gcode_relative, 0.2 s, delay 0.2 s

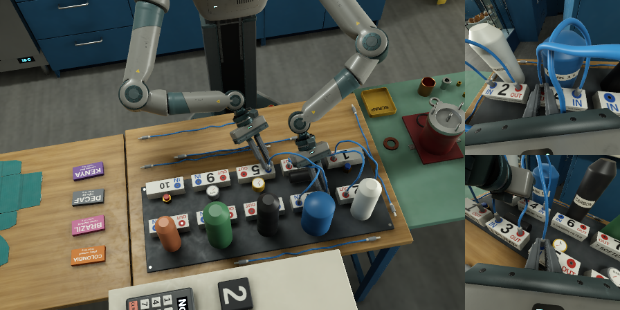R 634 22 876, 70 32 -64, 42 -91 0, 12. L 783 189 876, 74 20 -64, 26 -97 0, 11. Base. Camera 1499 -174 2326, -54 5 -84, 16 99 -5

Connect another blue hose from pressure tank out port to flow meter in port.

T1 G91 G1 X-0.3 Y-1.1 Z-7.9 A-0.4 B0.2 C0.0 S0.0
T2 G91 G1 X-0.9 Y0.2 Z-8.0 A-0.2 B0.6 C0.1 S0.0
